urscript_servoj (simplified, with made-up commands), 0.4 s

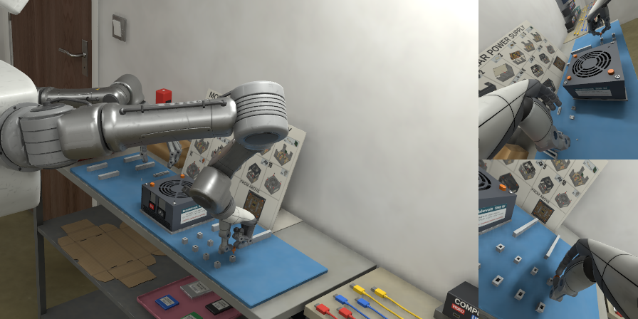R joints 93 64 -120 116 -146 46 -75, 560 -268 51, 0 0 -100, 100 -1 0, 0, tips 18 40 122, 19 62 123, 7 48 69, -11 45 62. L joints 42 49 -43 113 61 -65 8, 635 163 107, 0 1 -100, -63 78 0, 62, tips 12 -12 134, 25 -90 135, 6 -90 135, -11 -90 131. Torso joints 781. Base. Camera -435 -1270 922, 64 65 -41, 74 -67 9
right: servoj([1.6241, 1.1143, -2.0941, 2.0327, -2.5479, 0.8035, -1.3038])
right: rq_move(255)
right: set_thumb([0.018, 0.040, 0.122])
right: set_index([0.019, 0.062, 0.123])
right: set_middle([0.007, 0.048, 0.069])
right: set_ring([-0.011, 0.045, 0.062])
left: servoj([0.7259, 0.8605, -0.7496, 1.9640, 1.0568, -1.1387, 0.1419])
left: rq_move(103)
left: set_thumb([0.012, -0.012, 0.134])
left: set_index([0.025, -0.090, 0.135])
left: set_middle([0.006, -0.090, 0.135])
left: set_ring([-0.011, -0.090, 0.131])
set_torso([0.781])
set_base([0.000, 0.000, 0.0000])

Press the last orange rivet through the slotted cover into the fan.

right: servoj([1.7088, 1.0280, -2.0394, 2.1075, -2.4381, 0.9689, -1.2155])
right: set_thumb([0.019, 0.047, 0.120])
right: set_index([0.020, 0.056, 0.121])
right: set_ring([-0.011, 0.047, 0.061])
left: servoj([0.7244, 0.8594, -0.7507, 1.9613, 1.0555, -1.1366, 0.1399])
left: rq_move(104)
left: set_index([0.025, -0.089, 0.136])
set_torso([0.782])
set_base([0.000, 0.000, -0.0003])
